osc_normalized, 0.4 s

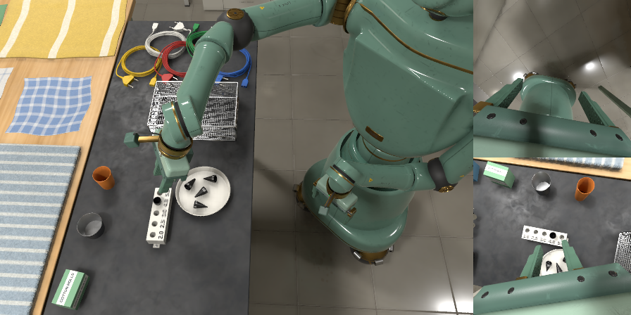R 724 -213 991, 36 -16 -92, -37 -93 2, 38. L 347 36 670, 0 0 -100, 0 -100 0, 110. Camera 857 235 1774, -33 -41 -85, -74 67 -4

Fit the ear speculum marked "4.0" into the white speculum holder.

[-0.011, 0.005, 0.048, 0.000, 0.000, 0.000, 0.31, 0.000, 0.000, 0.000, 0.000, 0.000, 0.000, -1.00]
